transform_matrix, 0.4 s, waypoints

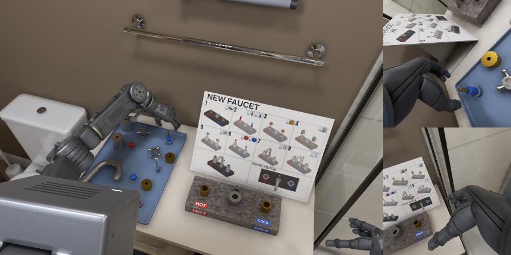R 487 -276 262, 16 74 -65, 92 -35 -18, 81, tips 13 -10 103, 18 89 104, 3 90 105, -11 90 102, -24 88 86. L 650 346 103, 28 10 -96, -34 94 0, 49, tips 13 -8 105, 20 -70 106, 5 -70 105, -8 -34 56, -18 -33 50. Base. Camera 69 -142 885, 58 38 -72, 56 -83 1
right matrix: 0.364 0.918 0.158 0.487 0.573 -0.355 0.739 -0.276 0.734 -0.178 -0.655 0.262; gripper: 0.081; thumb: 0.013 -0.010 0.103; index: 0.018 0.089 0.104; middle: 0.003 0.090 0.105; ring: -0.011 0.090 0.102; little: -0.024 0.088 0.086
left matrix: -0.898 -0.342 0.276 0.650 -0.328 0.940 0.098 0.346 -0.293 -0.003 -0.956 0.103; gripper: 0.049; thumb: 0.013 -0.008 0.105; index: 0.020 -0.070 0.106; middle: 0.005 -0.070 0.105; ring: -0.008 -0.034 0.056; little: -0.018 -0.033 0.050
base: 0.000 0.000 0.000

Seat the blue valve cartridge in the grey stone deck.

left matrix: -0.898 -0.351 0.267 0.651 -0.335 0.937 0.104 0.345 -0.287 0.004 -0.958 0.057; gripper: 0.033; thumb: 0.013 -0.017 0.105; index: 0.020 -0.061 0.106; middle: 0.005 -0.063 0.105; ring: -0.009 -0.034 0.055; little: -0.017 -0.032 0.050
